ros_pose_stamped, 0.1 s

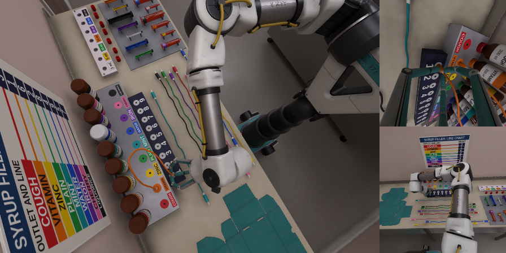R 640 -23 74, 56 -18 -81, 77 -25 59, 11, tips 0 -14 198, 8 6 198, -9 7 198. Base. Camera 624 -16 784, -18 -20 -96, -88 48 7
pose: {position: {x: 0.6399, y: -0.0227, z: 0.0740}, orientation: {x: 0.771, y: 0.558, z: 0.181, w: 0.248}}
gripper: {position: 0.0107}
thumb: {thumb_x: 0.0000, thumb_y: -0.0141, thumb_z: 0.1978}
index: {index_x: 0.0081, index_y: 0.0064, index_z: 0.1983}
middle: {middle_x: -0.0086, middle_y: 0.0066, middle_z: 0.1983}
base: {forward: 0.0000, left: 0.0000, turn_left: 0.000}

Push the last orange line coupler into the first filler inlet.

pose: {position: {x: 0.6390, y: -0.0226, z: 0.0736}, orientation: {x: 0.771, y: 0.558, z: 0.181, w: 0.248}}
gripper: {position: 0.0320}
thumb: {thumb_x: 0.0000, thumb_y: -0.0212, thumb_z: 0.1999}
index: {index_x: 0.0211, index_y: 0.0114, index_z: 0.1993}
middle: {middle_x: -0.0206, middle_y: 0.0116, middle_z: 0.1993}
base: {forward: -0.0001, left: 0.0000, turn_left: 0.000}
